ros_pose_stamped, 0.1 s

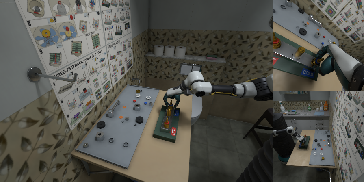R 444 -441 88, 0 -1 -100, 93 -37 0, 33, tips 15 23 125, 23 70 126, 6 70 126, -10 40 66, -21 39 59. Base. Camera 582 246 638, 9 -83 -55, -100 -9 -3
pose: {position: {x: 0.4438, y: -0.4406, z: 0.0877}, orientation: {x: 0.827, y: 0.562, z: -0.005, w: 0.005}}
gripper: {position: 0.0326}
thumb: {thumb_x: 0.0152, thumb_y: 0.0227, thumb_z: 0.1245}
index: {index_x: 0.0235, index_y: 0.0704, index_z: 0.1257}
middle: {middle_x: 0.0065, middle_y: 0.0702, middle_z: 0.1257}
ring: {ring_x: -0.0100, ring_y: 0.0400, ring_z: 0.0659}
little: {little_x: -0.0214, little_y: 0.0391, little_z: 0.0591}
base: {forward: 0.0000, left: 0.0000, turn_left: 0.000}

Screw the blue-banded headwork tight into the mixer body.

pose: {position: {x: 0.4437, y: -0.4405, z: 0.0876}, orientation: {x: 0.701, y: 0.713, z: 0.001, w: 0.000}}
gripper: {position: 0.0328}
thumb: {thumb_x: 0.0144, thumb_y: 0.0226, thumb_z: 0.1245}
index: {index_x: 0.0239, index_y: 0.0706, index_z: 0.1257}
middle: {middle_x: 0.0065, middle_y: 0.0701, middle_z: 0.1257}
ring: {ring_x: -0.0101, ring_y: 0.0399, ring_z: 0.0657}
little: {little_x: -0.0213, little_y: 0.0386, little_z: 0.0594}
base: {forward: 0.0002, left: 0.0001, turn_left: 0.000}
